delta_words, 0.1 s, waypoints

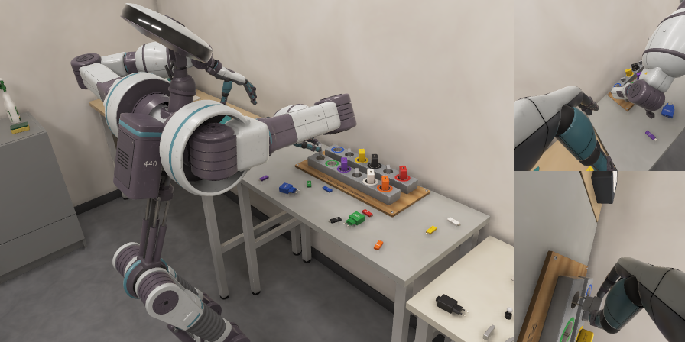R 179 892 1741, 86 49 -13, 14 1 99, 17, tips 24 31 153, 23 81 155, 9 56 78. L -142 682 1771, 0 100 0, -92 0 -39, 119, tips 22 14 152, 30 -130 154, 6 -130 154. Base. Camera 1008, -5 50 87, 100 9 0

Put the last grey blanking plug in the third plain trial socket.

R right 1 up 1 away 1 close 16t501509498i501491498m500500500 L right 0 ccw 1 B500500500
